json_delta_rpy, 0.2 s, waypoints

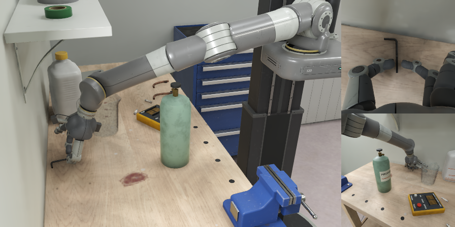R 79 -832 13, -6 -41 -91, -98 -14 13, 15, tips 0 -20 157, 30 124 158, 0 18 160, -30 124 158. Camera 1198 -700 737, -87 17 -46, 20 98 0

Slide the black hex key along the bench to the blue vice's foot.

{"arm": {"position": {"x": 0.1, "y": -0.2, "z": -9.2}, "rotation": {"roll": -0.2, "pitch": -0.1, "yaw": 0.1}, "grip": 0.11, "thumb": {"thumb_x": 0.0, "thumb_y": -0.6, "thumb_z": 0.3}, "index": {"index_x": 0.0, "index_y": 2.0, "index_z": -2.0}, "middle": {"middle_x": 0.0, "middle_y": 1.2, "middle_z": 0.4}, "ring": {"ring_x": 0.0, "ring_y": 2.0, "ring_z": -2.0}}}
